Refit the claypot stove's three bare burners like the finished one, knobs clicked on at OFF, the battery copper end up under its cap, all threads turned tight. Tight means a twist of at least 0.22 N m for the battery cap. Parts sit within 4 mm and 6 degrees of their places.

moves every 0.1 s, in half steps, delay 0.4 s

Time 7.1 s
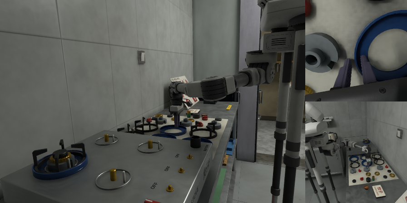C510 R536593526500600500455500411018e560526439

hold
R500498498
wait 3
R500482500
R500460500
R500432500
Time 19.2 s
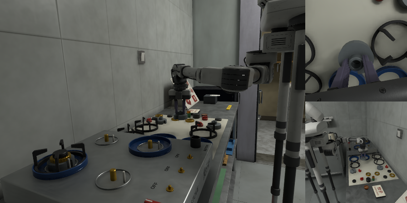C510 R536568503500600500596500472028e573516422

R473490441498462500500
R473490441500462500500
R475490440500462502500
R475490440500462502500
R473488439500462500500
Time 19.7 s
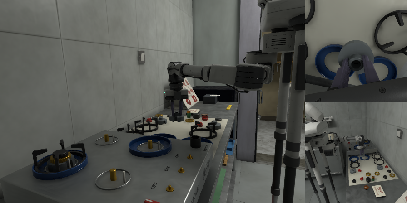C510 R529565487500600500600500507028e582515415

R473488441500462500500
R473490441500462500500
R473490441500462500500
R473488441500462500500
R475488440500462502500e513502493
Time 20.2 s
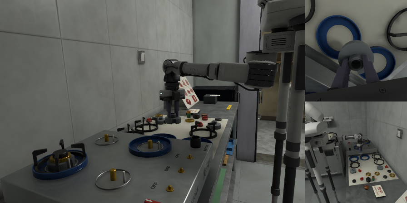C510 R522563470500600500591500542028e589513411

R475488440499462502500
R473488441500464500500
R473488441500464500500
R475488440500462500500
R475488440498462500500
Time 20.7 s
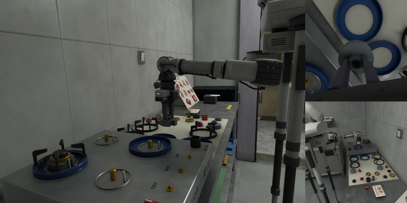C510 R515560454500600500570500572028e593512409

R473486441500462500500
R473486441500462500500
R473486441500462502500
R476488444499464502500
R481490457498472500500
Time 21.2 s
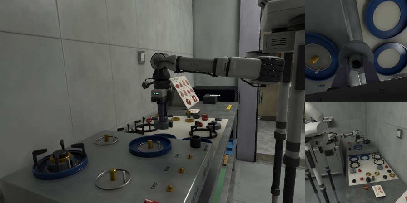C510 R509558437500600500541500591028e594510409

R487492472500482500500
R495496487
R499498496
R500498500
hold
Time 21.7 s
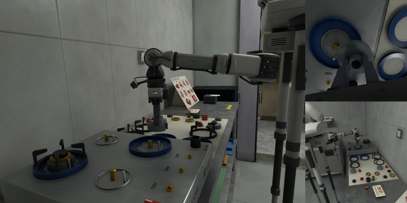C510 R502555423500600500510500600028e591508410

R498498499
R487502481
R477506464
R474510459
R475510463500502500500
R481512472
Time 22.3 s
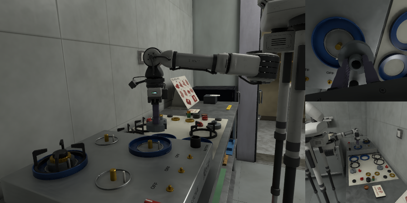C510 R502555422500600500509500600028e591508410

R487516481
R494524491
R498532499
R500538500
R500538500
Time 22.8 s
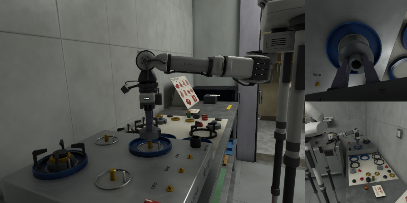C510 R495559412500600500510500600028e585509414

R500526500
R500510500
hold
hold
R500500500
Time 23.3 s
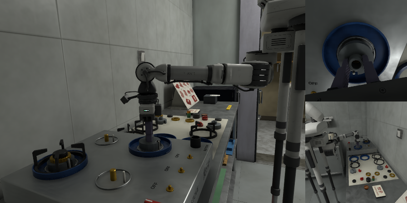C510 R495567411500600500510500600028e585513413

R500500500500500500518
hold
hold
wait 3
R500498500
R500482502
